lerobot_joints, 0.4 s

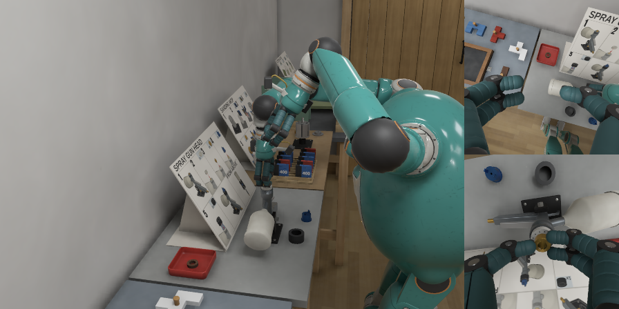R joints 111 14 -74 77 98 -91 -4, 395 139 173, 1 -1 -100, -1 100 -1, 12, tips 0 -15 129, 12 13 130, -12 14 130. L joints 103 107 -42 135 -75 101 -16, 335 335 388, 54 17 -82, 32 -95 1, 42, tips 0 31 129, 12 -29 130, -12 -29 130. Torso joints 475. Base. Camera 51 1270 739, 34 -86 -37, -94 -35 -5
{"right_j1.pos": 110.8, "right_j2.pos": 14.0, "right_j3.pos": -74.0, "right_j4.pos": 77.4, "right_j5.pos": 98.3, "right_j6.pos": -90.6, "right_j7.pos": -4.2, "right_grip.pos": 9, "right_thumb_x.pos": 0.0, "right_thumb_y.pos": -15.4, "right_thumb_z.pos": 129.0, "right_index_x.pos": 11.5, "right_index_y.pos": 13.3, "right_index_z.pos": 130.4, "right_middle_x.pos": -11.5, "right_middle_y.pos": 13.9, "right_middle_z.pos": 130.4, "left_j1.pos": 102.5, "left_j2.pos": 107.0, "left_j3.pos": -41.9, "left_j4.pos": 134.9, "left_j5.pos": -75.4, "left_j6.pos": 100.7, "left_j7.pos": -15.7, "left_grip.pos": 33, "left_thumb_x.pos": 0.0, "left_thumb_y.pos": 30.6, "left_thumb_z.pos": 129.4, "left_index_x.pos": 11.5, "left_index_y.pos": -28.7, "left_index_z.pos": 130.2, "left_middle_x.pos": -11.5, "left_middle_y.pos": -28.5, "left_middle_z.pos": 130.1, "t1.pos": 474.9, "forward.pos": 0.0, "left.pos": 0.0, "turn_left.pos": 0.0}

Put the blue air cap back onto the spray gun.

{"right_j1.pos": 112.5, "right_j2.pos": 14.3, "right_j3.pos": -75.8, "right_j4.pos": 77.5, "right_j5.pos": 99.9, "right_j6.pos": -89.1, "right_j7.pos": 20.6, "right_grip.pos": 0, "right_thumb_x.pos": 0.0, "right_thumb_y.pos": -6.4, "right_thumb_z.pos": 124.0, "right_index_x.pos": 11.5, "right_index_y.pos": 3.5, "right_index_z.pos": 125.2, "right_middle_x.pos": -11.5, "right_middle_y.pos": 4.2, "right_middle_z.pos": 125.2, "left_j1.pos": 102.9, "left_j2.pos": 107.2, "left_j3.pos": -41.5, "left_j4.pos": 134.7, "left_j5.pos": -75.2, "left_j6.pos": 100.9, "left_j7.pos": -15.9, "left_grip.pos": 33, "left_thumb_x.pos": 0.0, "left_thumb_y.pos": 31.1, "left_thumb_z.pos": 129.5, "left_index_x.pos": 11.5, "left_index_y.pos": -28.2, "left_index_z.pos": 130.1, "left_middle_x.pos": -11.5, "left_middle_y.pos": -28.0, "left_middle_z.pos": 130.0, "t1.pos": 473.4, "forward.pos": -0.2, "left.pos": 0.1, "turn_left.pos": 0.0}
